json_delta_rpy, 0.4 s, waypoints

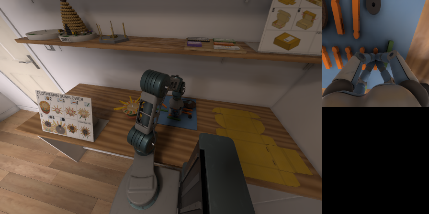R -32 -514 39, -1 0 -100, 68 73 -1, 5, tips 0 -10 159, 13 0 157, 0 14 158, -13 0 158. Base. Head -78 44. Camera -43 83 676, 15 -70 -69, -98 -21 0

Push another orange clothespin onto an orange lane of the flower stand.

{"arm": {"position": {"x": 11.3, "y": 5.3, "z": 29.6}, "rotation": {"roll": 0.1, "pitch": 0.0, "yaw": -1.7}, "grip": 0.00, "thumb": {"thumb_x": 0.0, "thumb_y": 16.0, "thumb_z": -8.3}, "index": {"index_x": -18.0, "index_y": 0.0, "index_z": -9.8}, "middle": {"middle_x": 0.0, "middle_y": -20.5, "middle_z": -11.5}, "ring": {"ring_x": 19.2, "ring_y": 0.0, "ring_z": -11.6}}, "base": {"forward": -0.1, "left": 0.0, "turn_left": 0.0}, "head": {"pan": 0.1, "tilt": 0.0}}
